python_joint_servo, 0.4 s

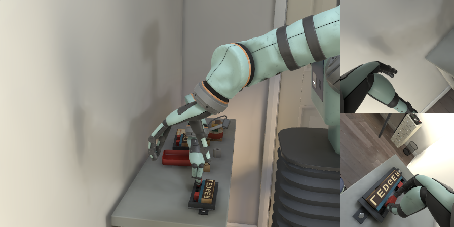R joints 75 5 -70 72 91 -78 10, 400 160 45, 2 -25 -97, 0 97 -25, 7, tips 14 26 104, 14 53 105, 6 38 53. L joints 44 123 -53 122 104 -37 37, 401 450 233, 0 0 -100, -100 0 0, 81, tips 13 10 103, 18 -89 104, 3 -90 105. Torso joints 269. Base. Camera 290 1110 513, 19 -94 -28, -98 -20 0
right.servo_j([1.307, 0.081, -1.227, 1.264, 1.594, -1.369, 0.182])
right.gripper.move(0.007)
right.move_thumb(0.014, 0.026, 0.104)
right.move_index(0.014, 0.053, 0.105)
right.move_middle(0.006, 0.038, 0.053)
left.servo_j([0.776, 2.155, -0.929, 2.130, 1.811, -0.653, 0.639])
left.gripper.move(0.081)
left.move_thumb(0.013, 0.010, 0.103)
left.move_index(0.018, -0.089, 0.104)
left.move_middle(0.003, -0.090, 0.105)
torso.move(0.269)
base.move(0.000, 0.000, 0.000)

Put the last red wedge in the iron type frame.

right.servo_j([1.290, 0.065, -1.231, 1.239, 1.566, -1.338, 0.155])
right.gripper.move(0.000)
right.move_thumb(0.015, 0.039, 0.100)
right.move_index(0.015, 0.040, 0.101)
